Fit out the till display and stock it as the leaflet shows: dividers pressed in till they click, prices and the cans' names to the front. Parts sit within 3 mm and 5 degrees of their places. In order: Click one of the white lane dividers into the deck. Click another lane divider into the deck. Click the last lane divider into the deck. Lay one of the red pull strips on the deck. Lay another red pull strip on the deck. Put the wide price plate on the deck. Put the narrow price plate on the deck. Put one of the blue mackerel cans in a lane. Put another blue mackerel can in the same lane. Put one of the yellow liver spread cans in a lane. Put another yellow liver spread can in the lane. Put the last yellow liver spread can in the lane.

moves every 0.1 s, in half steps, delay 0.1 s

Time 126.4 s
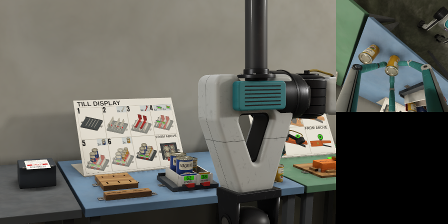C507 R586604655479592534414499450038t500476700i523513699m477513700e681527594

hold
Rm518490494
hold
hold
R497478497500498500500
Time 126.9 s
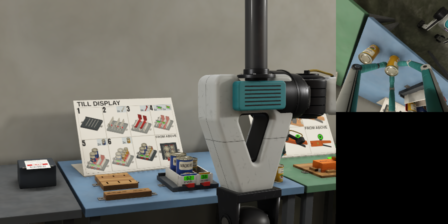C507 R586604655479592533414499450036t500477699i522512699m478512699e681527594

R490458497500496500500
R463442496500488500500
R429438498500478500500
R397446498499468498500
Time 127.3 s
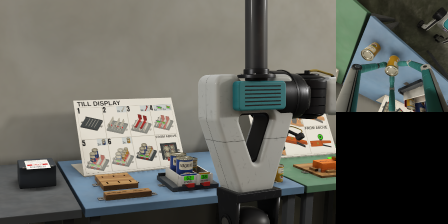C507 R584599654479592533415499448036t500477699i522512699m478512699e681527595

R380454498499460498500
R372460497499456498500
R369462496497452499500
R367464496500450500500e416488604
